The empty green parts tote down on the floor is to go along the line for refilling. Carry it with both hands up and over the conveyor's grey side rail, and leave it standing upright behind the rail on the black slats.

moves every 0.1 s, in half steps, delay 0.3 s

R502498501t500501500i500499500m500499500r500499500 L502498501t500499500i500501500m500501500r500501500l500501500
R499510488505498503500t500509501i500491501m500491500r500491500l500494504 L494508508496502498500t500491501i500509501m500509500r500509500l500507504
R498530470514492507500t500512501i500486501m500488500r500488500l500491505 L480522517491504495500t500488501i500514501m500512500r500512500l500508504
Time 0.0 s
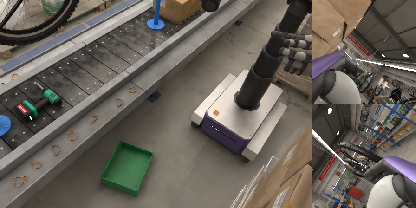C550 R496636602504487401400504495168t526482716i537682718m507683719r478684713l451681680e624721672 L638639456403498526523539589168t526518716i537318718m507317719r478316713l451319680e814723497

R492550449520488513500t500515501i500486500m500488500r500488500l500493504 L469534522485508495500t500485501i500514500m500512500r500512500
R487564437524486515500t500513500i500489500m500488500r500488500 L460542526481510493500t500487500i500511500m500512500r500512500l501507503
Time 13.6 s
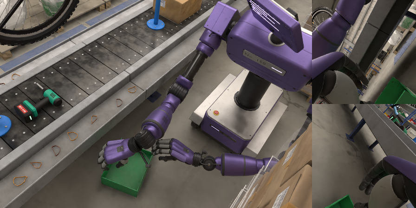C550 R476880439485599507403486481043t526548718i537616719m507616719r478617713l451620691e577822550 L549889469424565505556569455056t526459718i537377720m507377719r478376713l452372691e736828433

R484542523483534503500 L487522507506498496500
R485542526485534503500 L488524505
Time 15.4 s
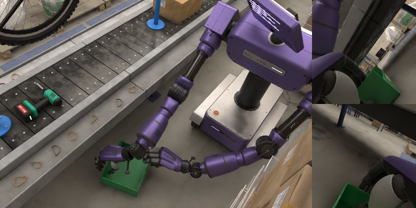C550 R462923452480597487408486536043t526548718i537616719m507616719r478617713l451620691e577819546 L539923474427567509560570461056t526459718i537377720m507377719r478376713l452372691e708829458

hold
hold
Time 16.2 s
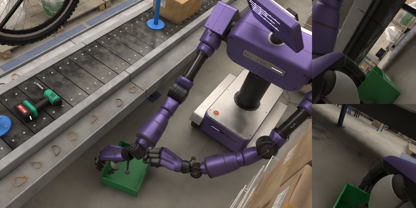C550 R462923452481597487408486536042t526548718i537616719m507616719r478617713l451620691e577818546 L539923474427568509560570461056t526459718i537377720m507377719r478376713l452372691e708829458

Rt500504500i500495500m500495500r500495500l500494500 Lt500496500i500506500m500505500r500505500l500505500
Rt500504500i500495500m500495500r500495500l500494500 Lt500496500i500506500m500506500r500505500l500505500
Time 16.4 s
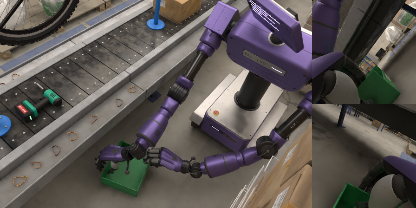C550 R462923452481597487408486536033t526553718i537612719m507612719r478613713l451615691e577818546 L539923474427568509560570461046t526454718i537383720m507381719r478380713l452376691e708829458

Rt500504500i500495500m500495500r500495500l500494500 Lt500496500i500506500m500506500r500505500l500505500
Rt500504500i500495500m500495500r500495500l500494500 Lt500496500i500506500m500506500r500505500l500505500
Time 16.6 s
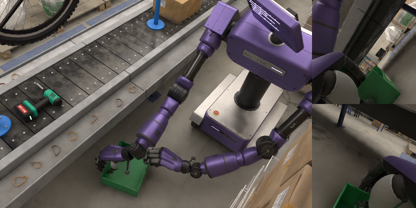C550 R462923452481597487408486536028t526555718i537609719m507609719r478610713l452611691e577818546 L539923474427568509560570461041t526452718i537386720m507385720r478383713l452379691e708829458

Rt500505500i500495500m500495500r500495500l500494500 Lt500501500i500506500m500506500r500505500l500505500
Rt500505500i500495500m500495500r500495500l500494500 Lt500501500i500506500m500506500r500505500l500505500
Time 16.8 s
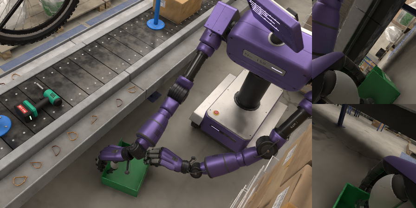C550 R462923452481597487408486536022t527558718i537606719m507606719r478607713l452608691e577818546 L539923474427568509560570461035t526450718i537390720m507388720r478386713l452382691e708829458

Rt500505500i500495500m500495500r500495500l500494500 Li500506500m500506500r500505500l500505500
Rt499500500i500495500m500495500r500495500l500495500 Li500502500m500506500r500505500l500505500
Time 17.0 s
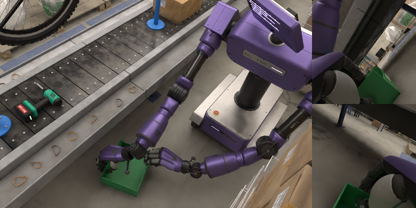C550 R462923452481597487408486536016t527560718i537603719m507603719r478604713l452604692e577818546 L539923474427568509560570461029t527448718i537394720m507392720r478390713l452385691e708829458

Ri500495500m500495500r500495500 Lm500506500r500505500l500505500
Ri500494500m500495500r500495500 Lm500506500r500505500l500505500
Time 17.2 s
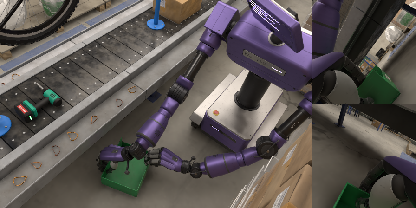C550 R462923452481597487408486536011t527563718i537600720m507600719r478601713l452600692e577818546 L539923474427568509560570461027t526450718i537397720m507396720r478393713l452389691e708829458

Rt500504499i500499499m500500499r500494500l500498500 Lm500506500r500505500l500505500
Rt501511497i500497498m500500499 Li500501499m500506499r500505500l500505500
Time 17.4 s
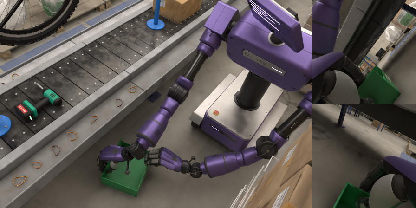C550 R462923452481597487408486536008t526563718i537597720m507596719r478597713l452597692e577818546 L539923474427568509560570461025t526450718i537397720m507400720r478396713l452392691e708829458

Rt502519494i500494497m500498498 Lt500491498i500506498m500501499r500507500l500507500
Rt503526491i499490496m500495498r500496498l501499499 Lt501481496i500511497m500501498l500506500
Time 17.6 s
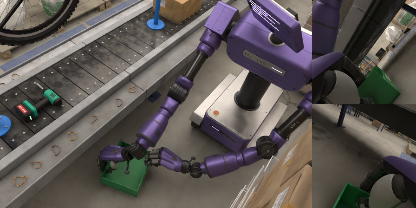C550 R462923452481597487408486536005t526562718i537593720m507593719r478594713l452596692e577818546 L539923474427568509560570461023t526450718i537397720m507404720r478399713l452395691e708829458

Lt502474493i499515495m500503497r500504498
Rr501495498l501498499 Lr501505498
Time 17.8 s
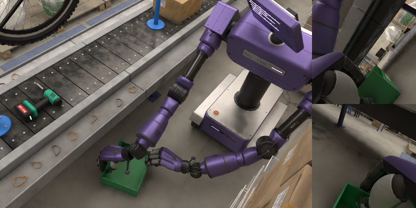C550 R462923452481597487408486536003t526564718i537593718m507594719r478592714l451595692e577818546 L539923474427568509560570461021t526450718i537397720m507407719r478402713l452398691e708829458

R504490502 L504490502t502476493i499515495m500505498l500502500
R506476501l500499500 L507476499
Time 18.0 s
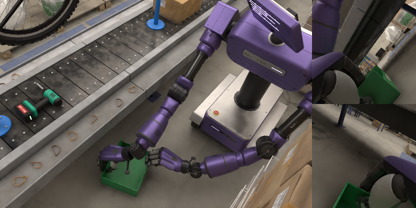C550 R462923452481597487408486536000t526566717i537592718m507593718r478592713l452595691e577819546 L539923474427568509560570461016t526446717i537399719m507407718r478404714l452403691e708829458

R514458498 L514456498i499513497
R529442492l500499500 L529438497i499511497r500505498
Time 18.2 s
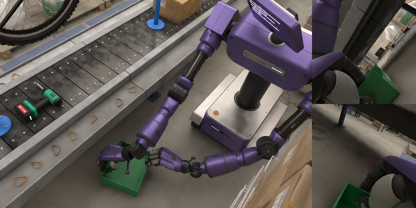C550 R462923452481597487407486535000t526566717i536592718m507593718r478592713l452594691e577819546 L539923474428569509561569461014t526444717i536401718m507407718r478404713l452403691e708829457

R545438487 L546430494
R565440484 L566432489t502476493i500512496m500505498l500501500
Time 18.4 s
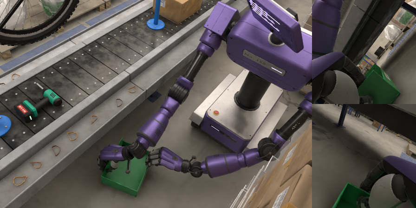C550 R463921452481597487407487535000t526566717i536592718m507593718r478592713l452594691e578820547 L540922473429570508562568461011t527444717i537403718m507409718r478405713l452405691e711829455

R576442483e521516508 L579434486
R586444481e516514508 L587440484
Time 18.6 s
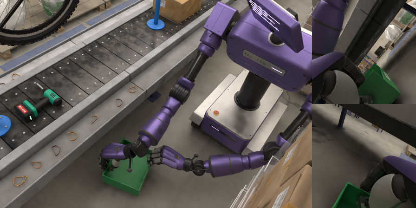C550 R466914451481597487407487535000t526566717i536592718m507592718r478592713l451594691e580824550 L543915472429570508563567461011t526443717i536403719m507409718r478405713l452405691e718830449

R586450481500502500500e515508501 L590444483r501506497l500501500
R590456478e513504497 L592450482
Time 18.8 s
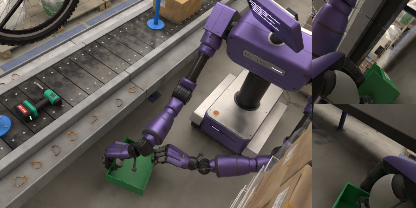C550 R474908450481597487407487535000t526566717i536592718m507592718r478592713l451594691e585827551 L551909471430571507563567461010t526443717i537403719m507409718r478405713l452406691e728830441

R589458480e506500496 L591454484
R586462481e499494493 L589458485
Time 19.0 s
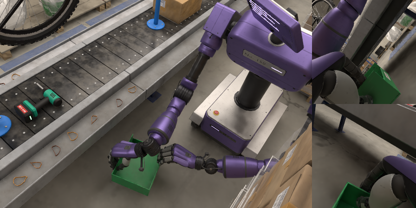C550 R484902448479597487408485536000t526566717i536592718m507592718r478592713l451594691e588831555 L560903469429570507563567461010t526443717i537403719m507409718r478405713l452406691e740830434

R577466481e506494488 L580464485
R565474484e501492485 L567468487
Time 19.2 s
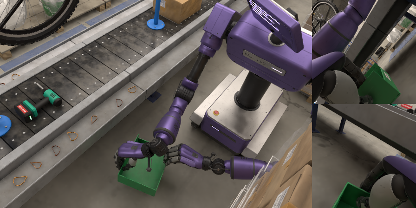C550 R494897445479597486408485536000t526566717i536592718m507592718r478592713l451594691e590833556 L570898467429570507563567461011t526443717i537403719m507409718r478405713l452407691e751828429

R548482489e488488487 L550478494
R522490496e486488488 L525486499
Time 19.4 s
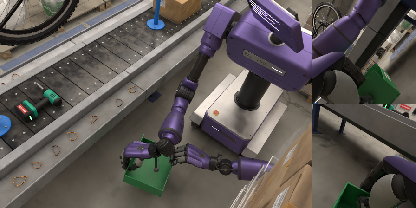C550 R503893444478597487408484536000t526566717i536592718m507592718r478592713l451594691e591834557 L580894465429570507563568461011t526443717i537403719m507409718r478405713l452407691e761827425

hold
R496500498 L499496502
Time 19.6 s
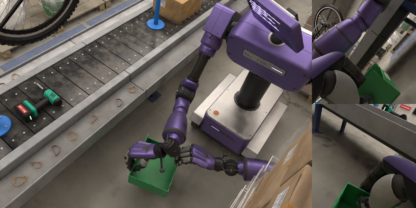C550 R510891442479597487408485536000t526566717i536592718m507592718r478592713l451594691e592834557 L586891463429570508562568461011t526443717i537403719m507409718r478405713l452407691e768825422

hold
R498492499 L500492500
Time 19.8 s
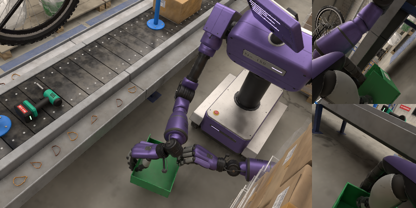C550 R512890442479597487408485536000t526566717i536592718m507592718r478592713l451594691e590834558 L588891463429570509562568461011t527443717i537403719m507409718r478406713l452407691e772824421

R496482498497502501500e516486486 L500482500e496502516
R495470497e530474481 L498470499498500508500e495490518
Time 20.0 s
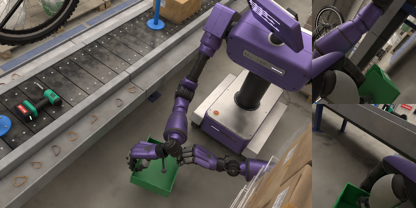C550 R511891442480597487407486535000t526566717i536592718m507592718r478592713l451594691e590833557 L588891463429570509562568461011t527443717i537403719m507409718r478406713l452407691e771824421

R496454494e533458479 L496454498e494476520
R497448496e532448478 L498448499e494468520
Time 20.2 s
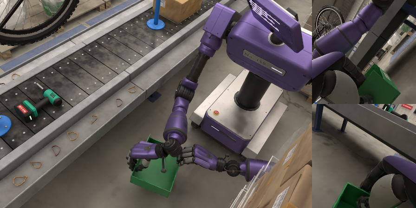C550 R511890442481597487407486535000t526566717i536592718m507592718r478592713l451594691e590833557 L588891463429570509562568461011t527443717i537403719m507409718r478406713l452407691e771823421

R498446499e532446481 L500442500e497464519
R500446500498502504500e527446482 L499444502e497464519
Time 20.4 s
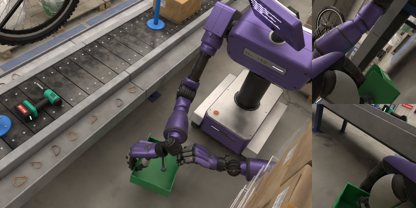C550 R511887441481597487407487535000t526566717i536592718m507592718r478592713l451594691e592832556 L588888463429569509562569461011t527443717i537403719m507409718r478406713l452407691e771821421

R500450500e522444484 L501446503e496466521
R500456500e517442484 L501452503e495468522
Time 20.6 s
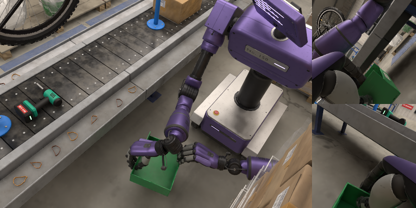C550 R511880441481597487407487535000t526566717i536592718m507592718r478592713l451594691e596827555 L587882462428569509562569461011t527443717i537403719m507409718r478406713l452407691e771816421

R500456500e514442485 L502452501e495468522
R499458502e512442486 L501456503e494470524
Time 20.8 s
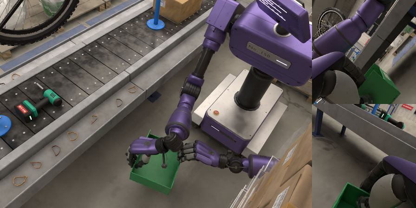C550 R511874441481597486407487535000t526566717i536592718m507592718r478592713l451594691e598822554 L587876462429569509562568461010t527443717i537403719m507409718r478406713l452407691e771811421

R499458502e512442486 L501456503e494470524
R500456500e512440486 L501454503e494470524
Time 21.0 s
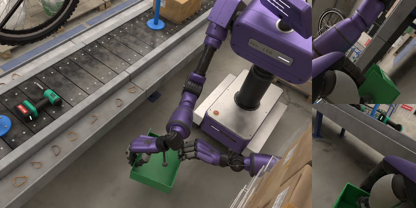C550 R511870440481597486407486535000t526566717i536592718m507592718r478592713l451594691e601816554 L587871462429569509562568461011t527443717i537403719m507409718r478406713l452407691e771805422

R500456500e509438487 L501454503e494470524
R499458502e507438486 L501454503e494470524
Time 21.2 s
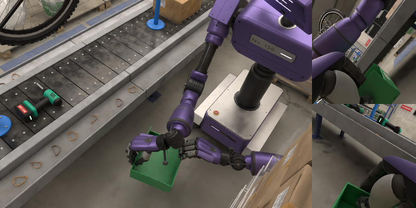C550 R511865441481597486407486535000t526566717i536592718m507592718r478592713l451594691e602811553 L587867462429569509562568461011t527443717i537403719m507409718r478406713l452407691e771800422

R501462503e507440486 L503456504e494470524
R502460501e507438486 L503456504e494470524
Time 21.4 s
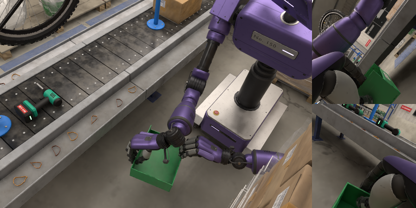C550 R511861440481597486407486535000t526566717i536592718m507592718r478592713l451594691e604806553 L587862462428569509561569461011t527443717i537403719m507409718r478406713l452407691e771796423

R502456501e508436484 L503456504e494470524
R501458503e506436483 L503456504e493470523
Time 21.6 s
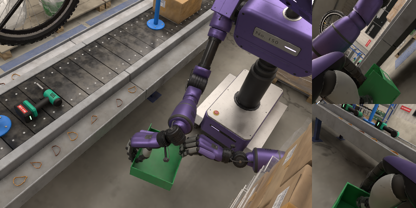C550 R510857441481597487407486535000t526566717i536592718m507592718r478592713l451594691e605800553 L587858462428569509562569461011t527443717i537403719m507409718r478406713l452407691e771791424

R501462503e505436485 L503456504e494470524
R501462503e506436483 L503456504e493470523
